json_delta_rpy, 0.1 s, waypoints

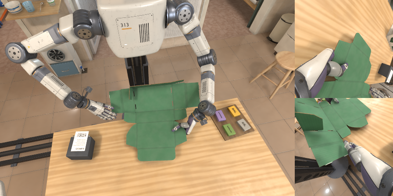R 194 -245 888, -66 37 -66, 73 53 -43, 29, tips 56 104 74, 27 143 97, 4 153 102, -18 144 98, -40 123 86. L 445 122 877, -25 -93 -26, -55 -9 83, 0, tips 24 -51 119, 17 -61 125, 3 -49 125, -11 -46 119, -27 -51 108. Base. Camera 804 -64 1762, -56 8 -82, 19 98 -4

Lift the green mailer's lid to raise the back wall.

{"right": {"position": {"x": 0.1, "y": 0.4, "z": 0.1}, "rotation": {"roll": 0.2, "pitch": 0.0, "yaw": 0.1}, "grip": 0.30, "thumb": {"thumb_x": 0.2, "thumb_y": -0.1, "thumb_z": 0.0}, "index": {"index_x": 0.0, "index_y": -0.4, "index_z": 0.3}, "middle": {"middle_x": -0.1, "middle_y": -1.0, "middle_z": 0.9}, "ring": {"ring_x": 0.3, "ring_y": -0.2, "ring_z": 0.4}, "little": {"little_x": -0.1, "little_y": 0.0, "little_z": 0.0}}, "left": {"position": {"x": 0.1, "y": -0.1, "z": 1.1}, "rotation": {"roll": -0.1, "pitch": 0.1, "yaw": 0.0}, "thumb": {"thumb_x": -3.8, "thumb_y": -20.3, "thumb_z": -12.8}, "index": {"index_x": 2.7, "index_y": 17.0, "index_z": -6.9}, "middle": {"middle_x": 2.1, "middle_y": 8.6, "middle_z": -4.8}, "ring": {"ring_x": -0.3, "ring_y": 0.1, "ring_z": 0.3}, "little": {"little_x": 0.3, "little_y": 0.4, "little_z": 0.4}}, "base": {"forward": 0.0, "left": -0.3, "turn_left": 0.0}}
